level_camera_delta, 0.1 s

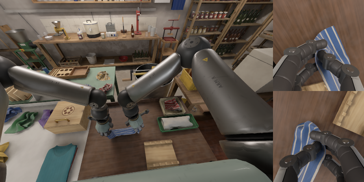R 8 597 243, 16 99 2, 54 -7 -84, 0, tips 0 -3 144, 23 -5 143, 0 14 149, -23 -4 143. L -189 594 215, -10 99 -2, 34 5 94, 0, tips 0 6 145, 23 5 144, 0 -11 149, -23 3 144. Base. Camera 778, 0 73 69, 100 0 0

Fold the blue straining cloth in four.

R501513490500500501500t500515491i500500500m500482493r500499499 L501512490500500498501t500487493i500501500m500516494r500501499 B500500500
